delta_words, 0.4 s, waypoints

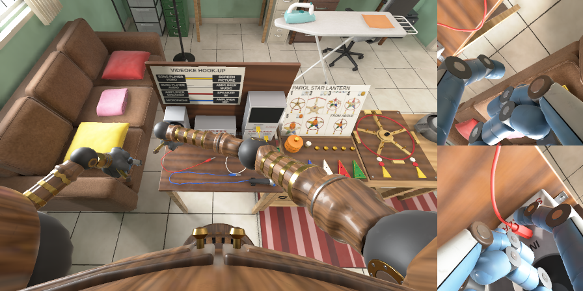R -235 941 566, 0 93 38, 0 -38 93, 0, tips 0 23 143, 20 0 179, 0 -24 102, -19 0 179. L -422 866 386, 18 92 34, 6 33 -94, 0, tips 0 -22 146, 22 0 179, 0 25 102, -23 0 179. Base. Head 0 60. Camera 1009, 0 87 49, 100 0 0

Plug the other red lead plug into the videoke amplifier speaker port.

R right 3 up 34 near 43 tipnear 1 cw 1t500506494i500500500m500499508r500500500 L right 0t500494493i500500499m500501509r500500500 E501500
